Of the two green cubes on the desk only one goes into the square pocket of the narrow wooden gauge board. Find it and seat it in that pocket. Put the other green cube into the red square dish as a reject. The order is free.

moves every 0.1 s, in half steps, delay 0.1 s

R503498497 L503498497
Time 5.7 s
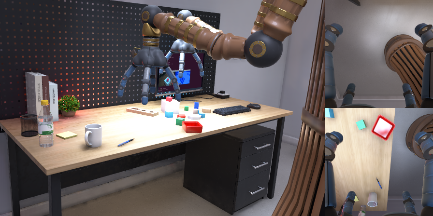C513 R527546661500600500490500400195t500390679i609500679m500609679r391500679e604508599 L490553533500600500510500600196t500610679i610500679m500390679r390500679e575504476

E510500
E535500
L501498498 E568500
R501498498 E596500
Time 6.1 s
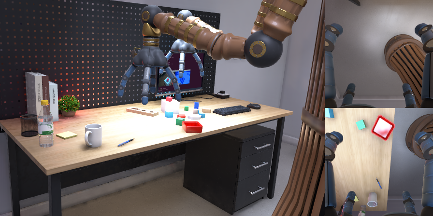C513 R527546661500600500490500400195t500390679i609500679m500609679r391500679e604508599 L490553533500600500510500600196t500610679i610500679m500390679r390500679e575504476

E609500
E604500
E579500
hold
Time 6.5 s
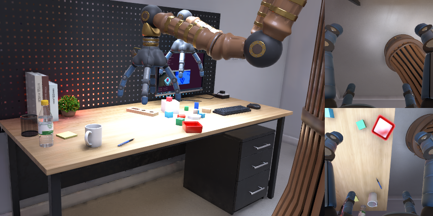C513 R527546661500600500490500400195t500390679i609500679m500609679r391500679e604508599 L490553533500600500510500600196t500610679i610500679m500390679r390500679e574504476

hold
hold
hold
hold
